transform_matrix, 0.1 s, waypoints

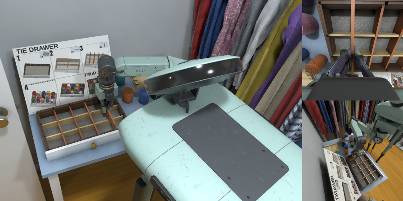R 556 -4 76, 0 0 -100, 20 98 0, 5. Base. Camera -184 469 1056, 49 -50 -72, -61 -78 12
matrix: -0.980 0.199 -0.001 0.556 0.199 0.980 -0.004 -0.004 0.000 -0.004 -1.000 0.076; gripper: 0.005
base: 0.000 0.000 0.000

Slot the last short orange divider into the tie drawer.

matrix: -0.980 0.199 -0.001 0.556 0.199 0.980 -0.004 -0.004 0.000 -0.004 -1.000 0.066; gripper: 0.000
